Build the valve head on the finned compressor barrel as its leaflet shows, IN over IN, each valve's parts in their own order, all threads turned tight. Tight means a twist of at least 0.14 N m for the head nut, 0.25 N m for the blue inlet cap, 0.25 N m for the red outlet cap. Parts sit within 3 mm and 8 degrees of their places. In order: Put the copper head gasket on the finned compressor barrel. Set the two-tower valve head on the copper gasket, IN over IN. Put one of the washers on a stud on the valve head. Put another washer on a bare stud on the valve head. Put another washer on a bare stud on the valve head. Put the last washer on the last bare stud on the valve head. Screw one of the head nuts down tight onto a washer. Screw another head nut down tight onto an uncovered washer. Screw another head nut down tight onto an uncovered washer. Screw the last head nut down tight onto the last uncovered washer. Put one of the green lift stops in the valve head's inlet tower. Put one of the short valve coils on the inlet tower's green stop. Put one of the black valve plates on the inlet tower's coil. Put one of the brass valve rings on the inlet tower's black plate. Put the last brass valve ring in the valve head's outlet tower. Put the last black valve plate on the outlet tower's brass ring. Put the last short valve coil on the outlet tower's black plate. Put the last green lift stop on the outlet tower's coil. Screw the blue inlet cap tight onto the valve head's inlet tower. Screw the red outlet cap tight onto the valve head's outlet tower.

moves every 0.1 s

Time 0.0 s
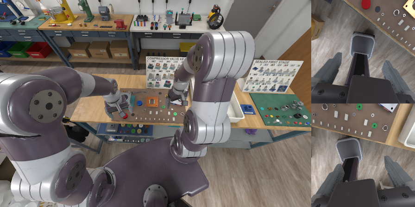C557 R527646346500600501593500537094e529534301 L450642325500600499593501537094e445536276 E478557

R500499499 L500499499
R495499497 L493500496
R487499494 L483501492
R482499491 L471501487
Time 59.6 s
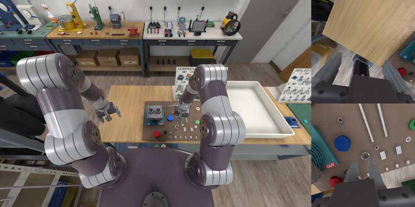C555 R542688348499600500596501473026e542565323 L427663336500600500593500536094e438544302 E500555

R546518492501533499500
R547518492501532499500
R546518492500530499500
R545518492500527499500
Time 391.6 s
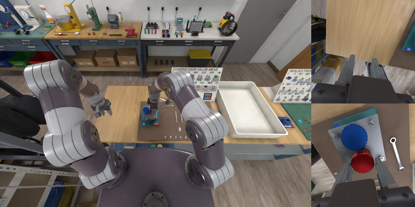C555 R495679363500600499504501600054e517571321 L418664345500600501600500503038e434550306 E500555

R500499503501453500500
R500499502501453501500
R499499502500454501500
R499499502500456500500
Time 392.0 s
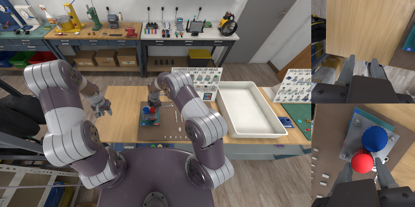C555 R495679365500600499437500578054e517572322 L418664345500600501600500503038e434550306 E500555

R500499501500473500500
R500499500500492500500
hold
hold
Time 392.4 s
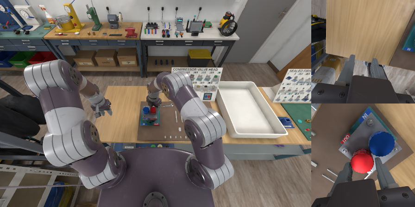C555 R494679365500600499420501560054e516572322 L418664345500600501600500503038e434550305 E500555

R502499498501506501487
R502499498501514500500
R502499497500528500500
R503499496500541500500
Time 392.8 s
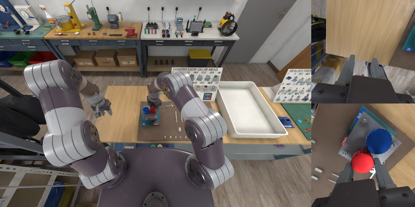C555 R494679365500600500436500577049e517572321 L418664345500600501600500503038e434550306 E500555

R503499496500547500491
R502499495500547500500
R501499495500547500500
R501499495500547500500
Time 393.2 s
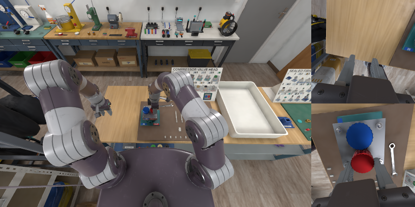C555 R495680363499600500494500600049e517571321 L418664345500600501600500503038e434550306 E500555

R500499495500547500500
R499499495500548500500
R499499496500547500500
R499499496500543500500
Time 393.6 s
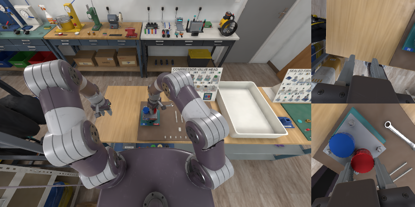C555 R495680362499600501562500579049e517570320 L418664345500600501600500503038e434550305 E500555

R499499497500527500500
hold
hold
R501499499
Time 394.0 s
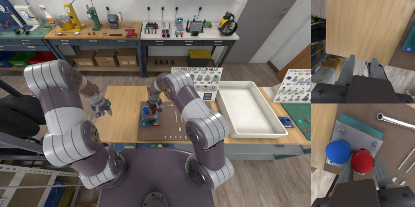C555 R494680361499600501584500555049e516570319 L418664344500600501600500503038e434550305 E500555

R501499499499499500510
R501499499500494500505
R502499500500487500500
R503499500500472500500
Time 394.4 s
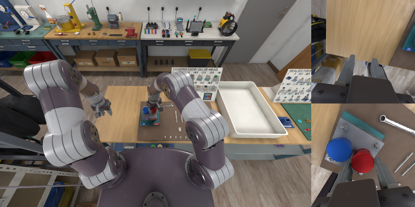C555 R494679362500600500574500567054e516570320 L418664345500600501600500503038e434550306 E500555

R503499502500459500500
R503499502500455500500
R503499502500453500500
R502499502500452501500
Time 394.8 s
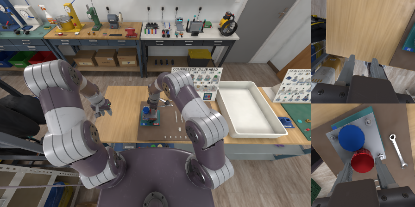C555 R495679363500600500513500599054e517571320 L418664345500600501600500503038e434550306 E500555

R501499503500453501500
R500499503500453500500
R500499503500452500500
R499500502500453501500
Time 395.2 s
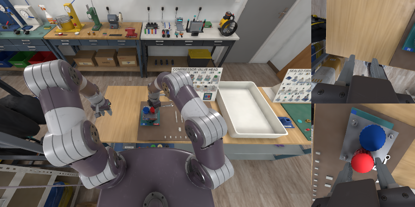C555 R495679364500600499451501587054e517572321 L418664345500600501600500503038e434550306 E500555

R499499502501457501500
R499499501501473500500
R500499499500491500500
R501499499
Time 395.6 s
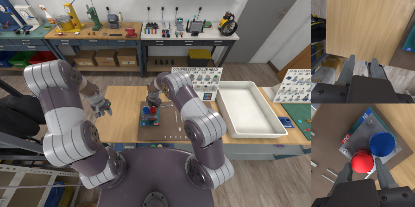C555 R494680365500600499420501560054e516572322 L418664345500600501600500503038e434550306 E500555

hold
R501499499500501500487
R501499498500506500500
R502499498501514500500
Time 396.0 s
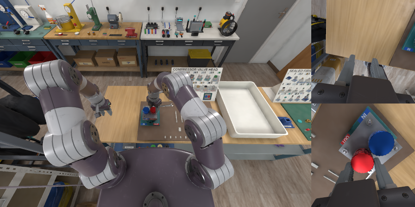C555 R494679365500600499424501565049e516572322 L418664345500600501600500503038e434550305 E500555

R502499497501528500500
R503499496500540500491
R502499496500546500500
R502499495500548500500
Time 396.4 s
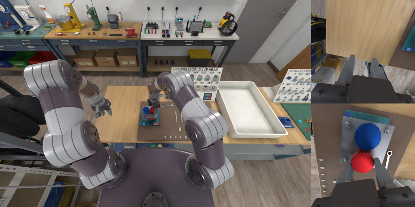C555 R495680364500600500475500597049e517571321 L418664345500600501600500503038e434550306 E500555

R501499495500547500500
R500499495500547500500
R500499495500547500500
R499499496500548500500
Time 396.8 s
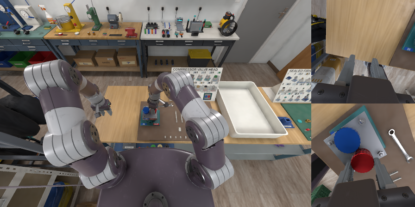C555 R495680362499600500547500589049e517570320 L418664345500600501600500503038e434550306 E500555

R498499496500547499500
R498499497500543499500
R499499498500527500500
hold
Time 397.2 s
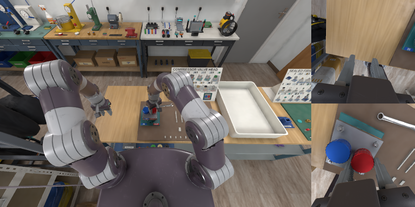C555 R494680361500600500583501556049e516570320 L418664345500600501600500503038e434550306 E500555

hold
R501499499501500500500
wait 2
R501499499500494500510
R502499500500486500505
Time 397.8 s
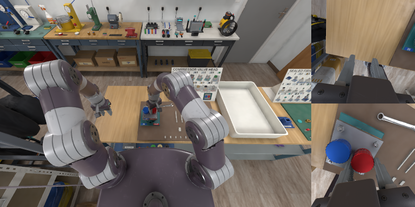C555 R494680361499600500582501558058e516570320 L418664345500600501600500503038e434550305 E500555

R503499501501472500500
R503500501501459500500
R503500502500454500500
R502499503500454500500
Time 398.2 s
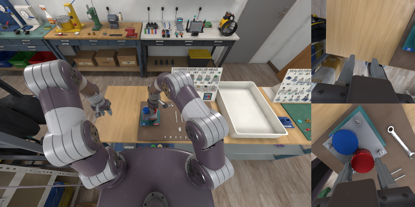C555 R495680362500600500539500592054e517571320 L418664345500600501600500503038e434550306 E500555

R502499502500454501500
R501499502500453501500
R500499503500452500500
R500499503500453500500
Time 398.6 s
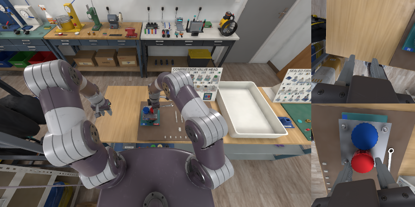C555 R495680364500600499468501595054e517571321 L418664345500600501600500503038e434550306 E500555

R499499502500453501500
R499499502501457501500
R500499501501474500500
R500499499500491500500
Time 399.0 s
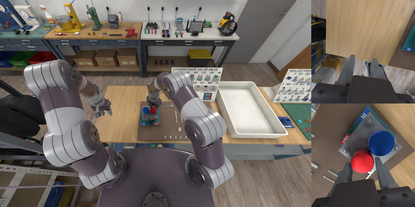C555 R494680365500600499421500561054e516572322 L418664345500600501600500503038e434550305 E500555

hold
R501499499
R502499499500501500487
R502499499500506500500
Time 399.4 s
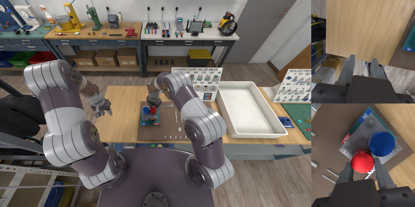C555 R494680365500600499421501561049e516572322 L418664345500600501600500503038e434550306 E500555

R502499499501513500500
R502499498501528500500
R503499497500541500491
R503499496500546500500
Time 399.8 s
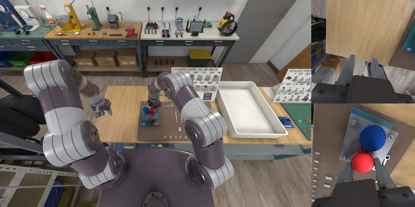C555 R495680364500600500459500591049e517572322 L418664345500600501600500503038e434550306 E500555

R502499496500547500500
R501499495500547500500
R501499495500546499500
R500499495500546499500
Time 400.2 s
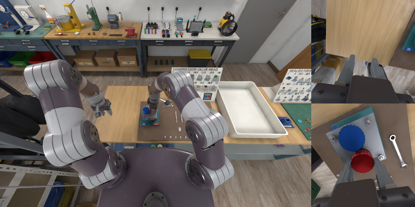C555 R495680363500600500529500596049e517571321 L418664345500600501600500503038e434550306 E500555

R499500495500547500500
R499500496500547500500
R499500496500543500500
R499500497500527500500
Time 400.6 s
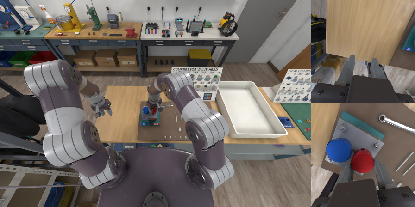C555 R494680361499600500582501557049e516570320 L418664345500600501600500503038e434550306 E500555

R500499498500509500500
hold
hold
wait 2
R501499499500494500510
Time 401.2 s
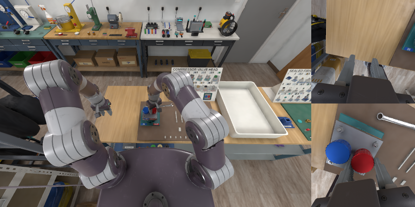C555 R494680361499600500584501554049e516570320 L418664344500600501600500503038e434550305 E500555

R502499500500486500505
R503499501500472500500
R503500501500459500500
R503500502500454500500
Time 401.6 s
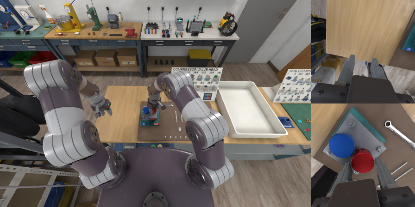C555 R495680362500600500555500583054e517571320 L418664345500600501600500503038e434550306 E500555

R503499503500453500500
R502499503500453501500
R501499503500453501500
R500499502501453501500
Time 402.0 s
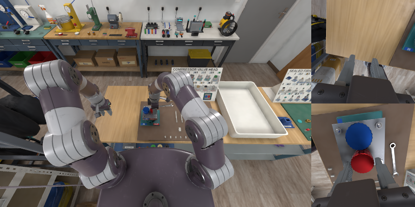C555 R495680364500600499486501599054e517571321 L418664345500600501600500503038e434550306 E500555

R500499502501452500500
R499499502500453500500
R499499502500456501500
R499499501500473501500
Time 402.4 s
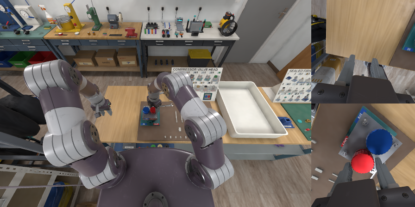C555 R494680365500600499425500566054e517572322 L418664345500600501600500503038e434550306 E500555

hold
R501499499501499500500
hold
hold
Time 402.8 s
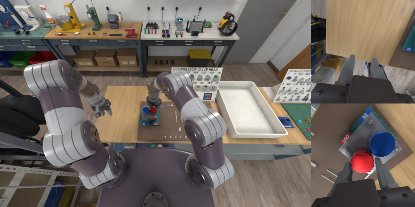C555 R494680365500600500420500560054e516572322 L418664345500600501600500503038e434550305 E500555

R501499499500506500487
R502499498500514500500
R502499497500528500500
R503499497500541500500
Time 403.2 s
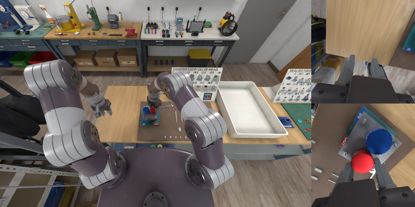C555 R494680365500600500430500571049e517572321 L418664345500600501600500503038e434550305 E500555

R503499496500547500491
R502499495500547500500
R501499495500547499500
R501499495500547499500
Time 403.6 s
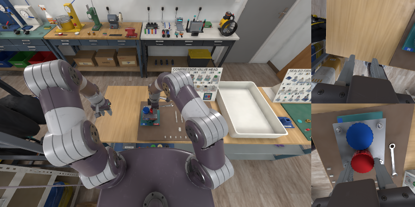C555 R495680363499600500493500600049e517571321 L418664345500600501600500503038e434550306 E500555

R500499495500547500500
R499499495500547500500
R499499496500547500500
R499499496500544500500
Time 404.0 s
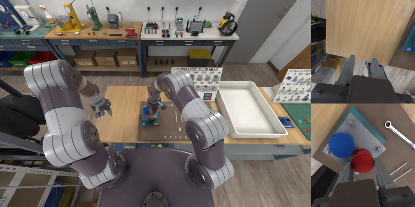C555 R494680362500600500568500573049e516570320 L418664345500600501600500503038e434550305 E500555

R499499497500527500500
R500499498500509500500
hold
R501499499
